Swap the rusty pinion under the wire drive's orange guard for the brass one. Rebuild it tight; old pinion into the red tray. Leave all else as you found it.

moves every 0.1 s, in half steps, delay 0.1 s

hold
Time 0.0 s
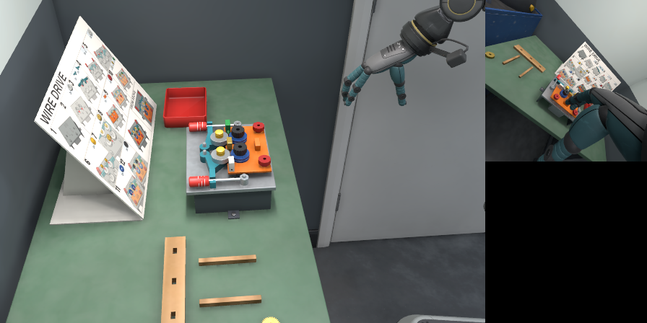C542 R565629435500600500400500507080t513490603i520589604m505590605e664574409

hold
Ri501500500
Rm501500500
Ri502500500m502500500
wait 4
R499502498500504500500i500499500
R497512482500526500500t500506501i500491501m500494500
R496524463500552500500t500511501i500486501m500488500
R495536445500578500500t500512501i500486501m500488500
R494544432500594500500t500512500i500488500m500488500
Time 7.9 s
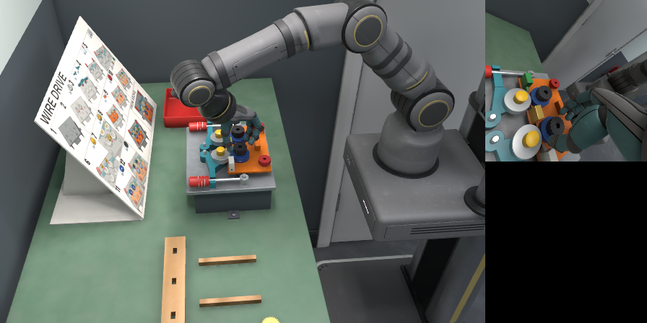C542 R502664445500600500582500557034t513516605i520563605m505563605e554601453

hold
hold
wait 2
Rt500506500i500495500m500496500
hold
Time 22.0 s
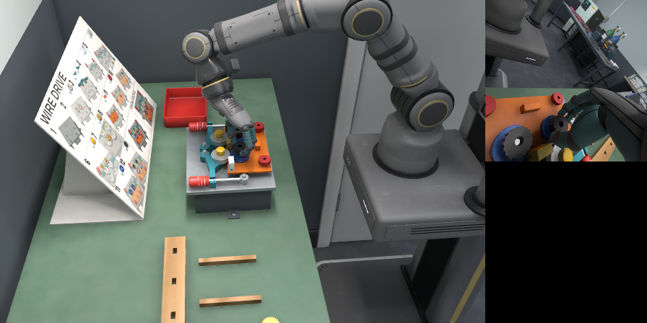C542 R502664445499600501550501413025t513519605i521558606m505557605e563593460

R501494502498662499500t501496500i500506500m500505500
R501498502498664499500t500496500i500504500
R501498502498666499500m500502500
R501498502500662500500t500499499
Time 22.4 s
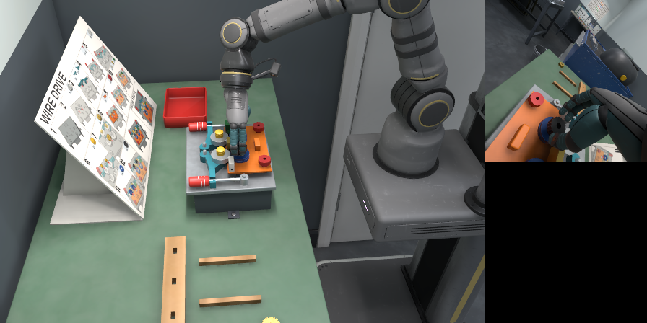C542 R503663445500600501468501405033t513516605i520563606m505562605e582585462

R501498502499644502500
R500498500499620504500t500501500
R496496499498602506500
R497496497499592504500
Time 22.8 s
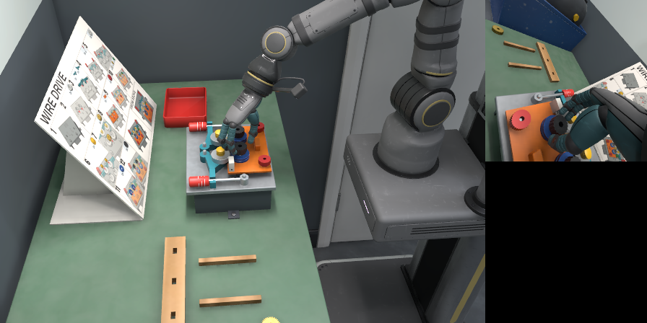C542 R503663445502600501411502454034t513516604i520563606m505562605e596583465

R497496497499590504500
R497496497499590504500
R496498499501590504500
R496498501501602502500
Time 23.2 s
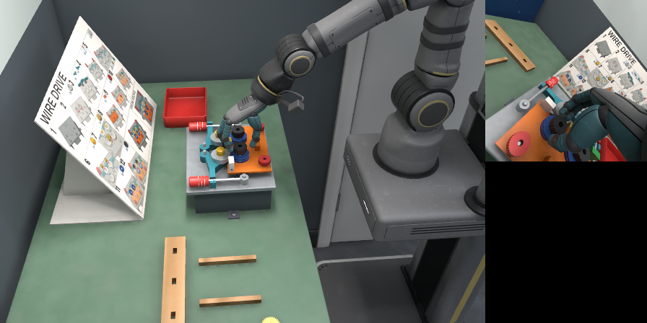C542 R503663445502600500400502499033t513517605i520563606m505562605e598583462

R493496502501622502500
R493496504501642504500
R493494504503656505500
R495496503503664505500
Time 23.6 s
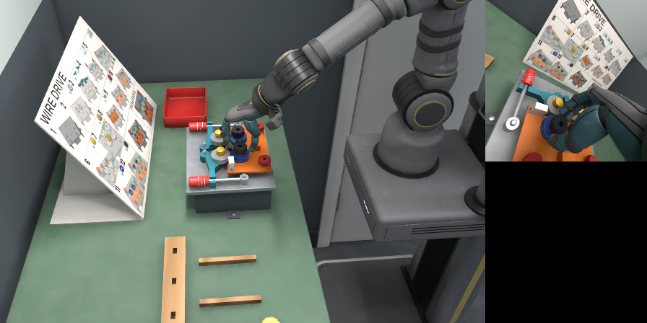C542 R503663445502600499419502559033t513517605i520563606m505562605e588584460

R498498501504666501500
R500500500504666501500
R502500501502666499500
R504500501503666497500
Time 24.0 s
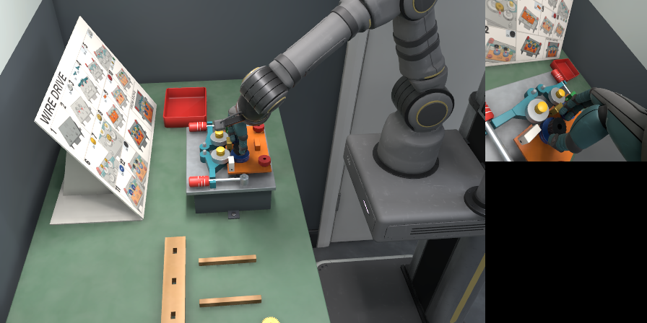C542 R502662445499600499494501600033t513517605i520563606m505562605e569590456

R502502501501666496500
R502506501501638496500
R500512500501592496500
R500512500
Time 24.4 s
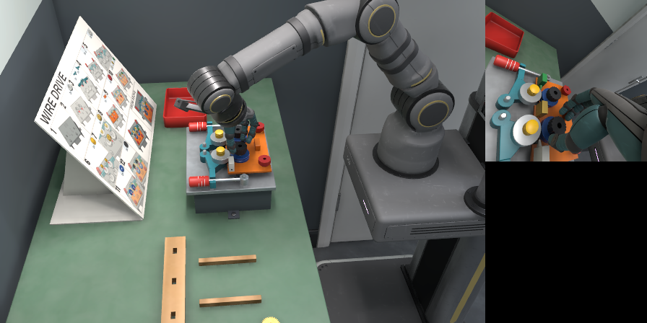C542 R502663445499600500569501572033t513517605i520563606m505562605e556599454

R502510501
hold
hold
R499500502
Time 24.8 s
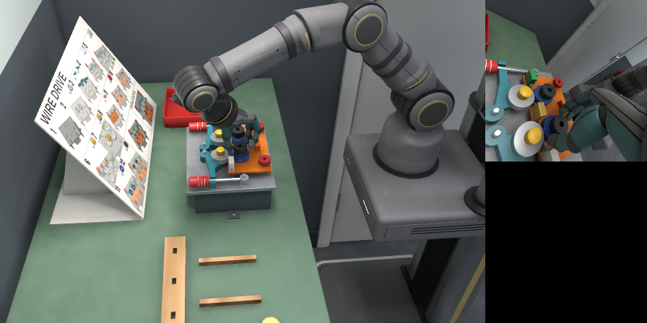C542 R503664445500600500578500562033t513517605i520563606m505562605e555600454

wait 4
R499498502
hold
hold
Rt500505500i500493499m500495500
hold
Rt500505500m500495500
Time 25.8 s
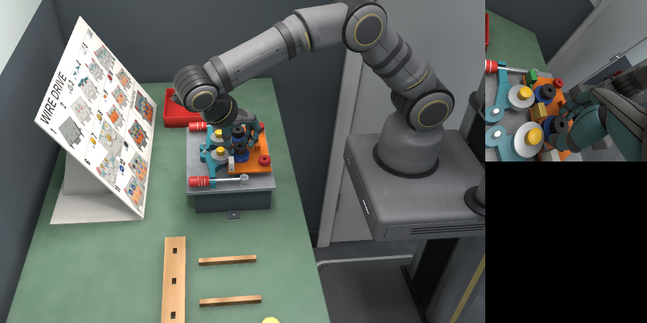C542 R503664445500600500578500563026t513519605i521558605m505559605e555600454

Rt500502500i499495500m500495500
Rt500501500i499500500m500499500
R499500502500492500500t500508498i499497499m500497499
R498500501499452502500t501517495i499493498m500494497
R498500501499404502500t502522493i499490497m499491496
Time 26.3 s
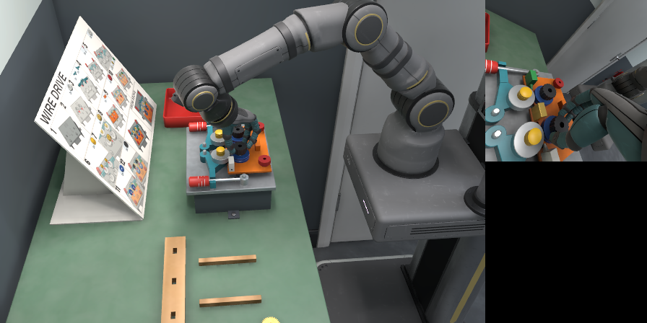C542 R503664445500600500574500567023t513521604i520557605m505557605e555600454

R499498502500366500500
R499498502500346500500i499489497m500490497
R499498502502338501500t501520494
R499496502502336501500
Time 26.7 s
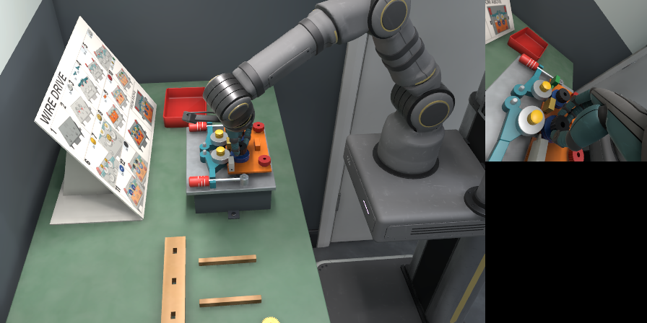C542 R502664445500600499509501600021t513522604i521555605m505556605e567591455

R499498502502334501500
R499498502502334501500
R500498500502336501500
R500498500500342500500t502521493i498492498m500492497
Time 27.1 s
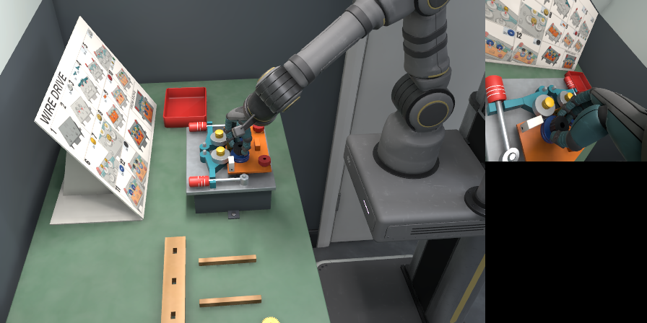C542 R503664445501600500429501570021t513521604i521555605m505555605e587584460

R500498500500362500500
R499498502499384502500
R499498502499402504500
R498498501499412504500
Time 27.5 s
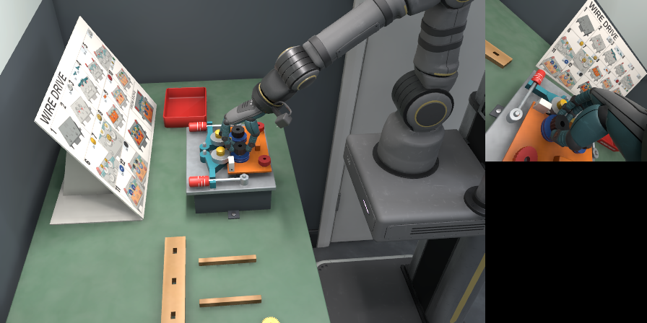C542 R503664445502600500400502509021t514523604i521557605m505557605e597583462

R497498503499416502500
R497498503498416501500t500518494i498489497m500489496
R496498501498416499500
R496498501498410499500
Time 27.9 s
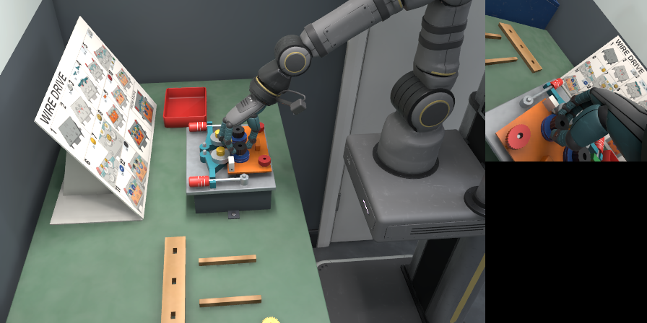C542 R503664445501600502406501465021t514523604i521557605m506557605e596583465

R496498499496392501500
R496498499496370501500
R496498499496352501500
R496498499496342501500
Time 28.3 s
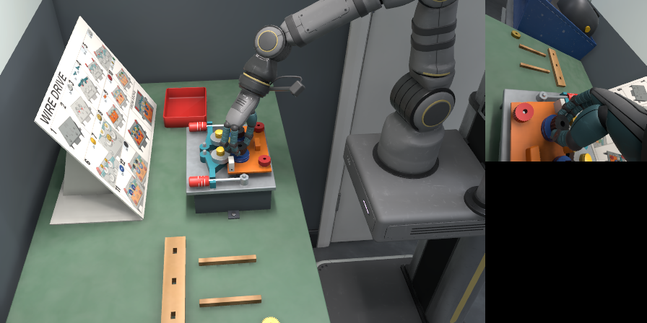C542 R503664445500600502445502417021t513523604i521557605m506557605e585584463

R496498499496336499500
R498498499496334499500
R498498499497334497500
R498498501497342495500
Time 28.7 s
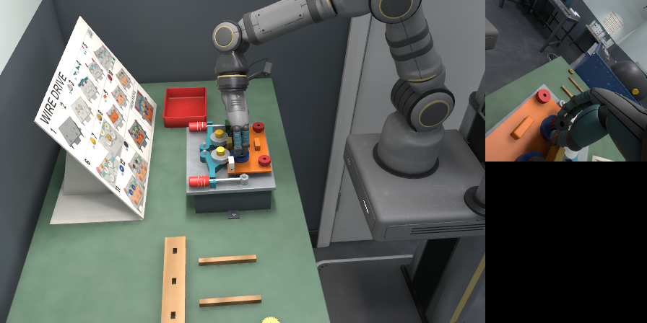C542 R503664445498600502529502404021t514522604i521556605m506556605e566591460

R498498501497384495500
hold
R500498500499470498500
hold
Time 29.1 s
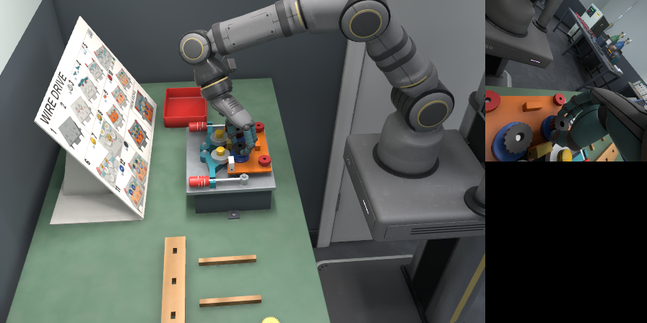C542 R503664445500600500571500429021t514522604i521556605m506556605e557597459

hold
hold
Rt500515496i499492498m499493497
R500498500500508500500t500505499i499497499m500497499
R500492500500548500500t500499500i500501500m500501500
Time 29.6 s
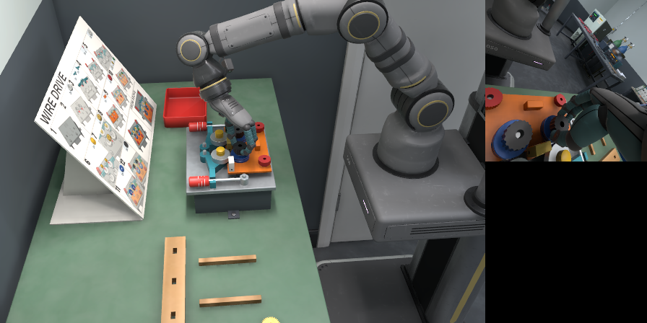C542 R503664445500600500572500430022t514522604i521556605m505556605e557598459

R500488500500596500500t500499500i500502500m501502500
R500486500500634500500t500499500i500502500m500502500
R499490502500654500500t500499500i500502500m500502500
R499494502498662499500t500496500i500504500m500504500
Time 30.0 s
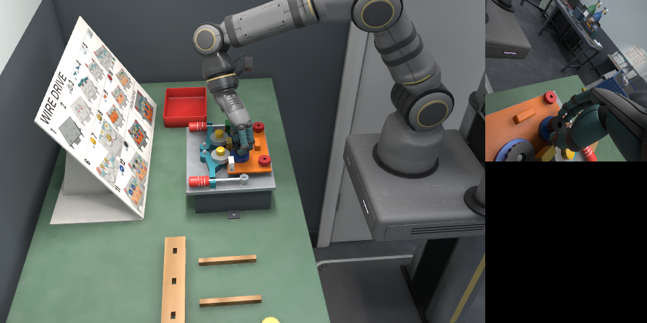C542 R502663445500600501522501402027t513519605i521559605m506559605e567591461

R499498502498664499500
R501498502498666499500i499503500
R501500504499662502500
R501498502499642502500
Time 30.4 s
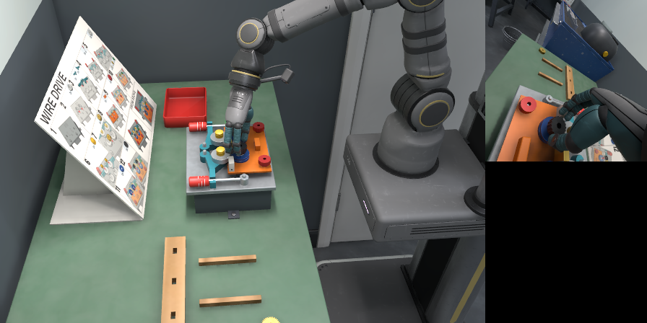C542 R503663445502600501438502421033t513516605i520562605m506562605e587584463

R500498500499620504500t499500500
R498496499499602504500
R496496499499594504500
R497496497499590504500
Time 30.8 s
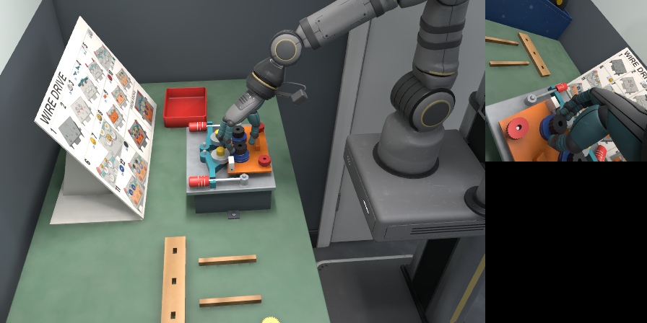C542 R503663445502600501404502471034t512516605i520562605m506562605e597583464

R497496497499588504500
R496496499501590502500
R496498501501602502500
R495496503501624502500
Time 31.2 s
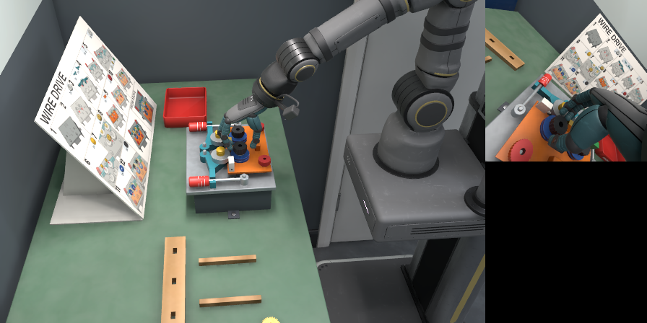C542 R503663445503600500402503518034t512516605i520562605m506562605e597583462

R493496502503642505500
R493494504503656505500
R495496503503662505500
R498498501503666503500
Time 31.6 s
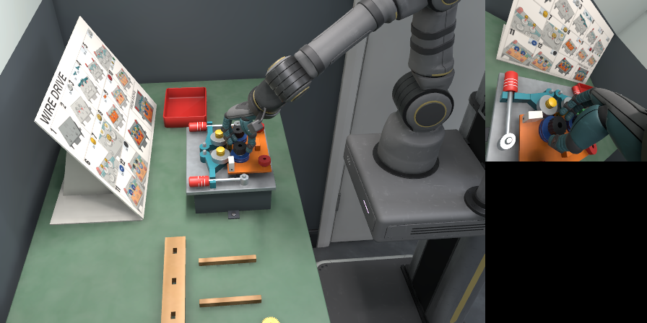C542 R502662445501600498442502582034t512516605i520562605m506562605e584585459

R499500502504666501500
R502502501502666499500
R502502501503666497500
R502502501501666496500
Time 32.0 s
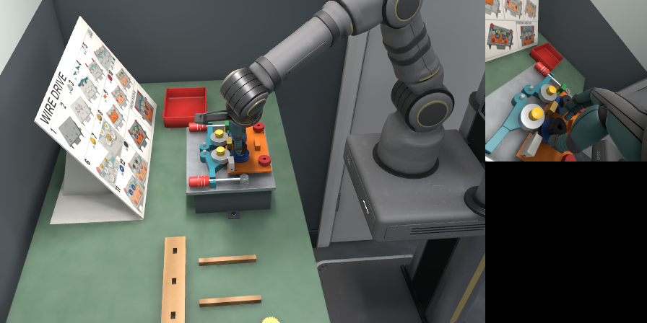C542 R502662445499600499526501596034t512516605i520562605m506562605e565593455

R502504501501640496500
R502508501501592496500
R500510500
hold
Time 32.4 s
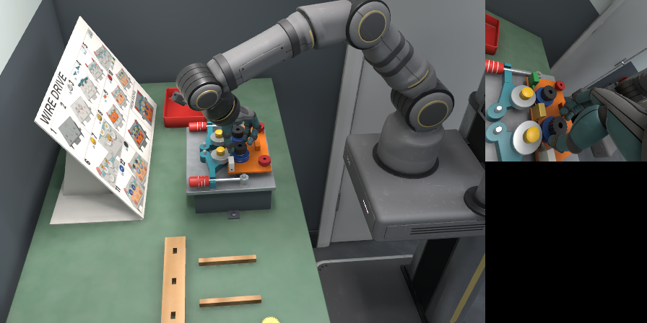C542 R502663445500600500576500564034t512516605i520562605m506562605e555600454

R500506500
hold
hold
hold
Rt500503500i500497500m500497500
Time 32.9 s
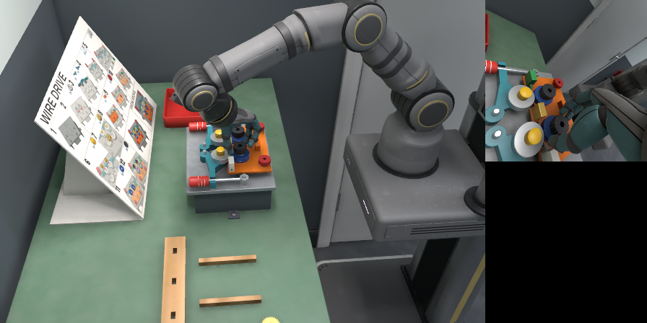C542 R503664445500600500578500563034t512516605i520562605m506562605e555600454

Rt500505500i500495500m500495500
Rt500505500i500495500
Rt500505500i500494500m500495500
Rt500505500i500494500m500497500
R499498502500492500500t501504499i500497499
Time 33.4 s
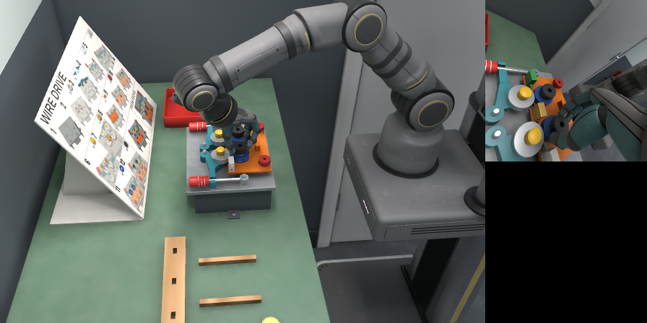C542 R503664445500600500578500563024t512520605i520557606m506557606e555600454

R499500502500450500500t501512497i499494498m499495498
R499500502499402502500t502519494i499491497m499491496
R499498502499364502500t502520493i498490497m499490496
R499498502500344500500t502521493i498489497m500490496
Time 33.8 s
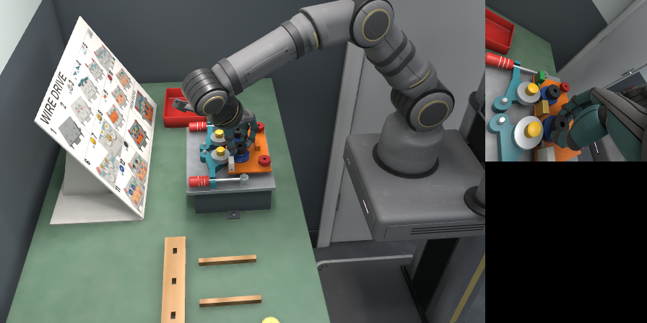C542 R502664445500600499549501587021t513522604i520556605m505556605e560596454

R499496502502336501500
R499496502502334501500t501520494i499489497
R499498502502332501500
R499498502502334501500
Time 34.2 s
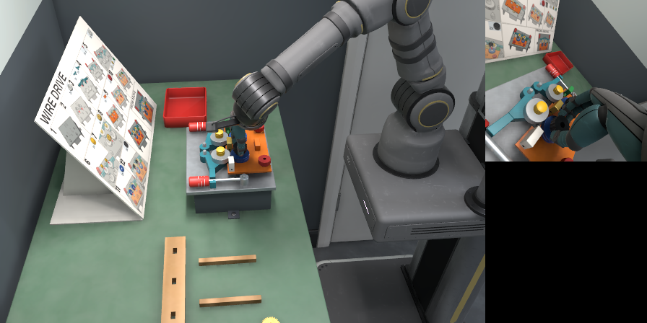C542 R502664445500600499464501593021t513522604i520555605m505556605e577586457

R500498500502340501500
R500498500502348501500
R500498500500366500500
R499498502499386502500
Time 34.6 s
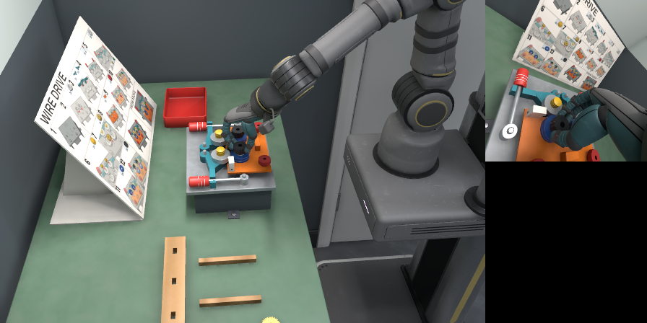C542 R503664445502600500407502537021t513523604i520556605m505556605e594583461

R499498502499402502500
R498498501499412504500
R498498501499416502500
R498498501498418501500
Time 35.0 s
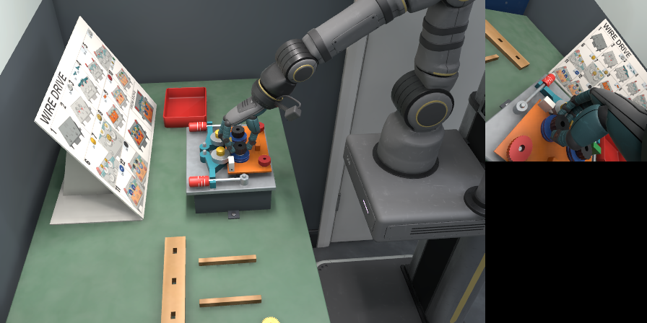C542 R503664445501600501401501486021t513523604i521556605m505557605e597583463

R498498501498416501500
R498498501498414501500
R498498501496396501500
R496498499496372499500
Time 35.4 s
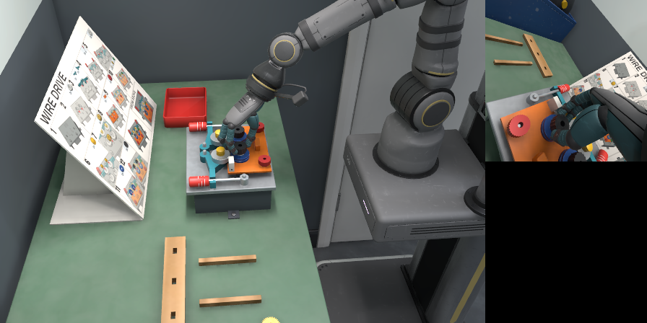C542 R503664445501600502417502444021t513524604i521557605m505557605e593583464

R496496499496352499500
R496494499496338501500
R496494499494334500500
R498494499494332498500t500519493i498488496
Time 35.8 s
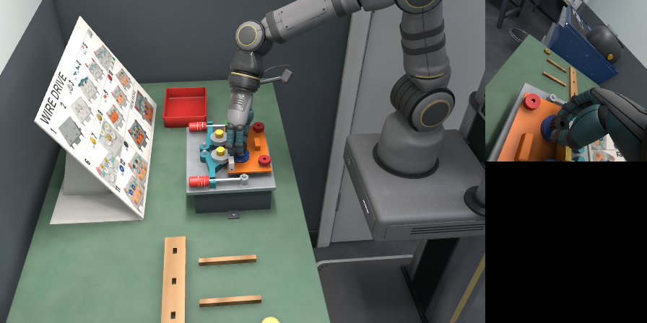C542 R503664445500600502484502401021t513523604i521557605m505557605e576587461

R498494499496332499500
R500492500497334497500
R500492500499368498500
R500496500499416496500
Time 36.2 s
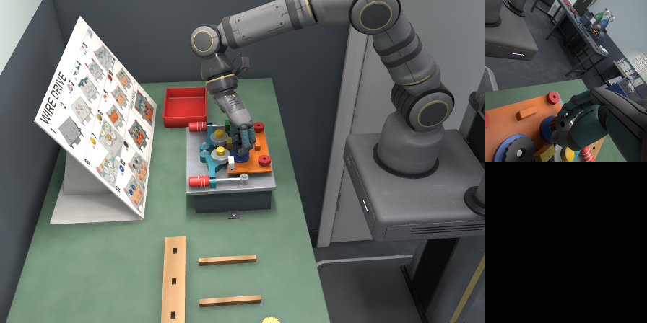C542 R503663445499600500565501424021t512522604i520556605m505556605e559596459

hold
hold
hold
hold
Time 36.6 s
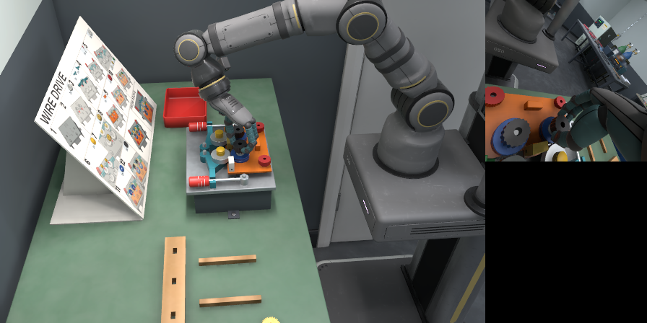C542 R503663445500600500577500436021t512522604i520556605m505556605e556598458

R498496501
R498488499500502500500
R501478498500508500500
R503472490499518502500
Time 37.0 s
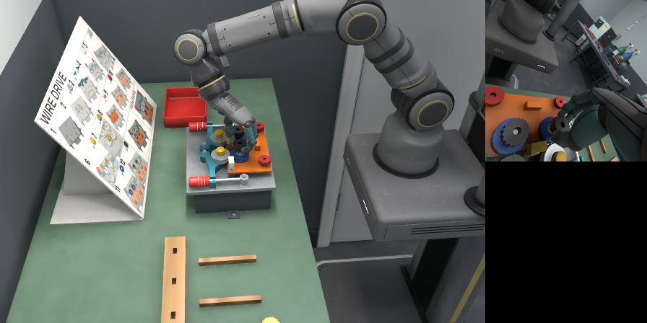C542 R502662445500600500576500435021t512522604i520556605m505556605e556598458

R506480477499546502500
R509496459500576500500
R515512440500608500500
R518522426498632499500
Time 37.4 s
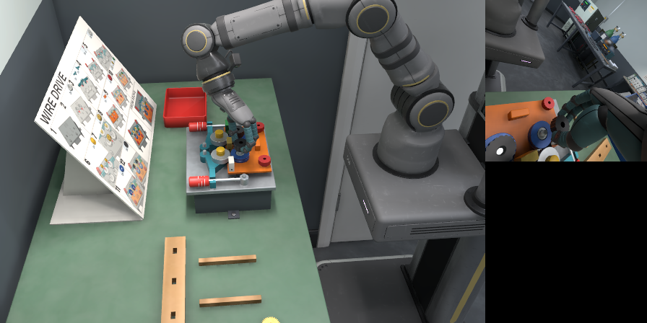C542 R504660439500600501551501414021t512522604i520556605m505556605e563593459

R523526419498648499500
R524530415498656499500
R523540417498658499500
R522554421498652499500t503521493i498490497
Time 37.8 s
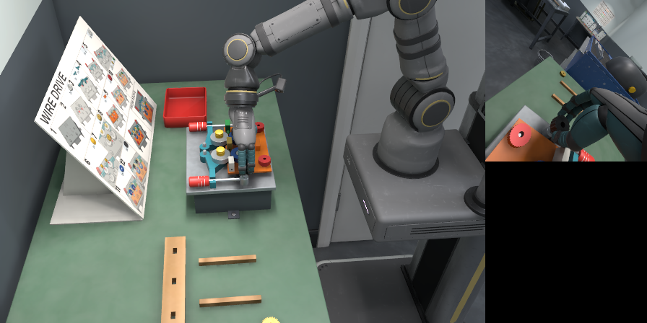C542 R507665426501600501475501403021t511522604i520555605m505556605e581585460

R521576431498632501500
R516596444499604504500
R511604461498570506500
R506600477499540504500
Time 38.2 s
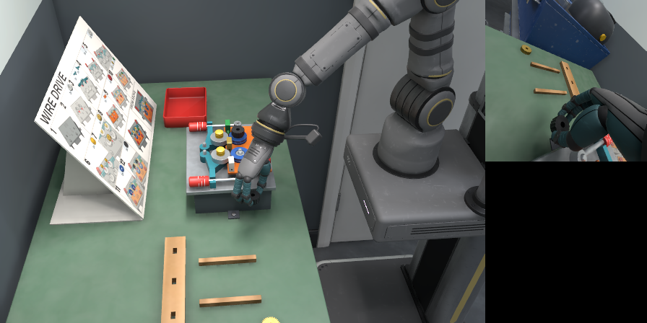C542 R509678417501600500423501436021t512522604i520556605m505556605e586584458

R505580491499520502500
R502556501
R501534502
R499520502500502500500
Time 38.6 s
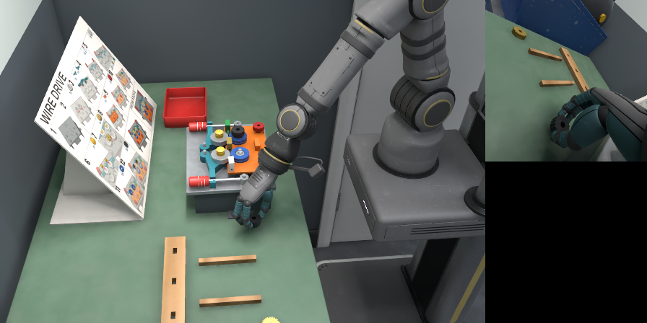C542 R510689415500600500418500443021t512522604i520556605m505556605e579586457

hold
R499506502
hold
hold
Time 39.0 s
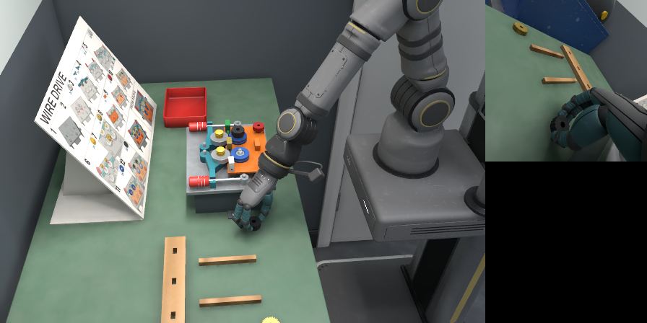C542 R510690416500600500418500443021t512522604i520556605m505556605e578586457

hold
hold
Rt502516496i498492498m500493498
Rt501505499i499497499m500497499
Rt500499500i500501500m500501500
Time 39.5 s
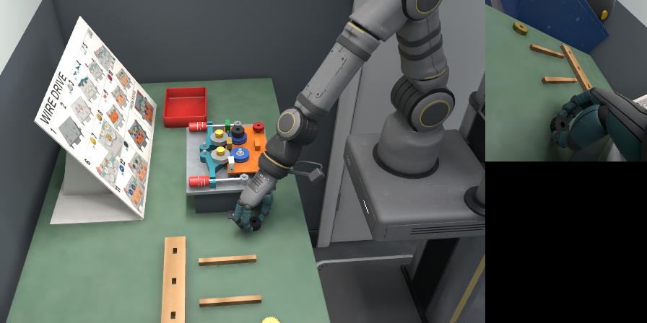C542 R510690416500600500418500443021t512522604i520556605m505556605e578586457

Rt500499500
Rt500499500i500502500m500502500
R500498500t500498500i500502500m500503500
R500494500t500495500i500506500m500506500
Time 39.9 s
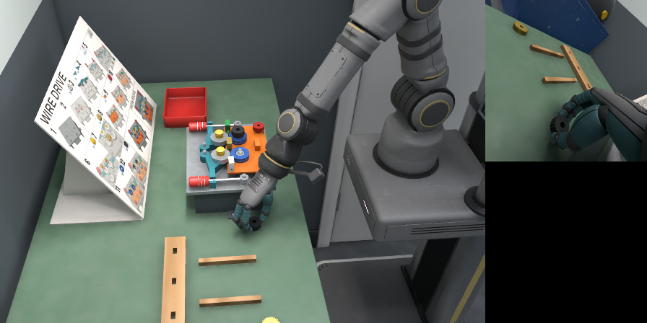C542 R510690416500600500418500443026t512520605i520558605m505558605e578586457

R500486500t500495500
R498466501i500503500m500503500
R499442502t500499500i500501500
R502422509500508500500
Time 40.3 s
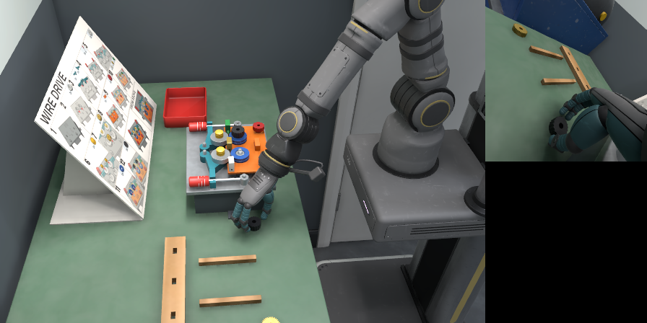C542 R510688415500600500418500443035t512515605i520563605m505563605e581585457

R505414520501518498500
R504412530501530498500
R505424543501542498500
R505438555502556501500e553494548
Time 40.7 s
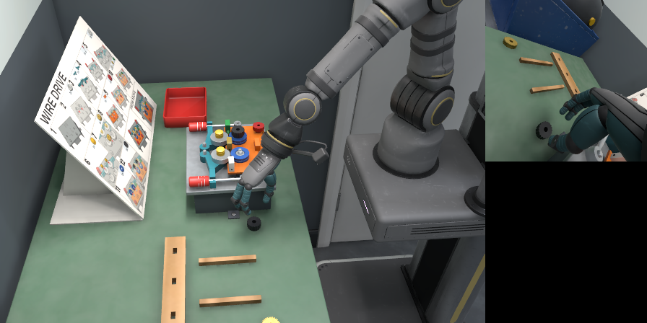C542 R511675418500600499413500450035t512516605i520563605m505563605e592583461

R505448566502566501500
R507458581502584501500
R506466599502608501500
R504472611501630502500
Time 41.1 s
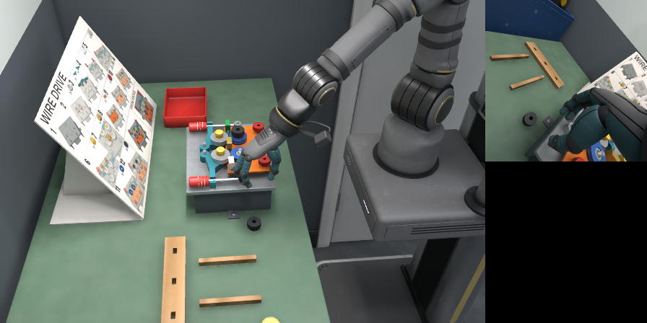C542 R513667428502600500401502484035t512516605i520563605m505563605e599583467

R499474614503648503500
R491476606503658503500
R483478591503662503500
R475482574504662501500
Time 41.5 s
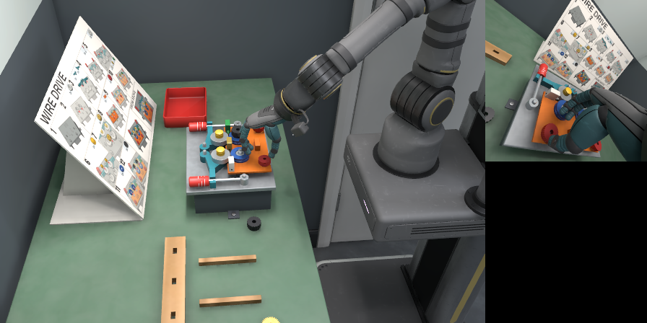C542 R512663444501600499418501557035t512516605i520563605m505563605e597583463

R468484562502662499500
R463486552502664499500
R459488544502664499500
R460490539502660499500
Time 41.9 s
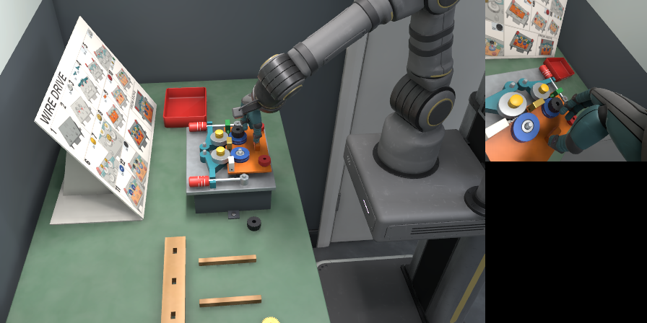C542 R507660454500600499490501600035t512516605i520563605m505563605e578586455

R464494533501654498500
R470500527501646498500
R481512517501636498500
R489522509501612498500
